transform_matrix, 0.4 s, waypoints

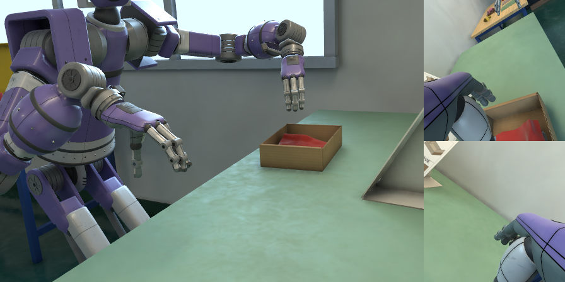R 474 -320 963, 26 0 -96, 96 0 26, 96, tips 15 -12 123, 21 104 125, 4 106 126, -13 107 122. L 497 267 963, 3 -4 -100, -40 91 -5, 90, tips 15 6 125, 21 -98 126, 4 -99 125, -13 -100 122. Base. Camera 987 -957 1228, -51 82 -27, 86 51 -8
right matrix: 0.003 0.965 0.263 0.474 1.000 -0.003 0.000 -0.320 0.001 0.263 -0.965 0.963; gripper: 0.096; thumb: 0.015 -0.012 0.123; index: 0.021 0.104 0.125; middle: 0.004 0.106 0.126; ring: -0.013 0.107 0.122
left matrix: -0.914 -0.405 0.029 0.497 -0.405 0.913 -0.036 0.267 -0.012 -0.045 -0.999 0.963; gripper: 0.090; thumb: 0.015 0.006 0.125; index: 0.021 -0.098 0.126; middle: 0.004 -0.099 0.125; ring: -0.013 -0.100 0.122
base: 0.000 0.000 0.000

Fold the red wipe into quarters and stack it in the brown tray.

right thumb: 0.015 -0.012 0.124; index: 0.021 0.105 0.125
left matrix: -0.776 -0.628 0.063 0.492 -0.631 0.773 -0.063 0.214 -0.010 -0.089 -0.996 0.967; gripper: 0.096; thumb: 0.015 0.012 0.123; index: 0.021 -0.105 0.125; middle: 0.004 -0.106 0.125; ring: -0.013 -0.107 0.121
